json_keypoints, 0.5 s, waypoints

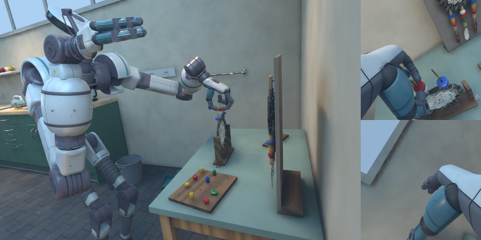R 739 -226 596, 73 68 3, 68 -72 -9, 119, tips 21 -14 152, 30 130 154, 6 130 155. L 692 304 245, 2 1 -100, -99 -17 -2, 13, tips 24 -35 133, 27 -79 135, 9 -56 79. Base. Camera 1161 -660 501, -58 77 -25, 81 57 -13
{"right": {"points": [651.9, -307.9, 592.3, 691.9, -175.4, 601.9, 786.9, -276.2, 589.8], "thumb": [21.3, -13.6, 151.9], "index": [30.0, 129.6, 153.6], "middle": [5.7, 130.3, 154.5]}, "left": {"points": [690.4, 302.8, 365.1, 676.4, 301.0, 244.9, 708.4, 306.5, 245.4], "thumb": [24.4, -34.7, 133.1], "index": [26.6, -79.0, 135.0], "middle": [8.6, -56.3, 78.5]}, "base": [0.0, 0.0, 0.000]}

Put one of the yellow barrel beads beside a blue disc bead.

{"right": {"points": [653.2, -309.5, 592.1, 691.2, -176.5, 601.7, 787.7, -275.8, 589.7], "thumb": [21.3, -13.5, 151.9], "index": [30.0, 129.5, 153.6], "middle": [5.7, 130.2, 154.5]}, "left": {"points": [690.4, 303.3, 365.5, 670.5, 300.0, 245.1, 714.2, 307.3, 245.9], "thumb": [24.4, -26.1, 133.6], "index": [25.4, -88.6, 135.0], "middle": [8.6, -54.0, 89.9]}, "base": [0.7, -0.3, 0.000]}
